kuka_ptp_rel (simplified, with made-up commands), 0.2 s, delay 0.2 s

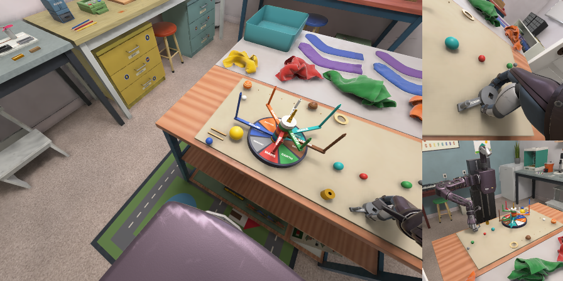R joints 99 73 -128 124 33 -56 92, 443 -294 21, 1 3 -100, 96 -28 0, 36, tips 13 15 104, 19 64 105, 6 64 105, -8 33 52, -17 33 48. Torso joints 563. Base. Camera 106 38 514, 43 32 -85, 59 -80 0

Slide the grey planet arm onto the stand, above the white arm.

PTP_REL {A1 1.51, A2 0.67, A3 0.92, A4 1.20, A5 2.20, A6 -1.45, A7 -1.71}
GRIP(21.1)
SET_ring({ring_x 0.1, ring_y -0.1, ring_z -1.5})
SET_little({little_x -0.2, little_y 0.0, little_z -1.1})
SET_torso({t1 -1.5})
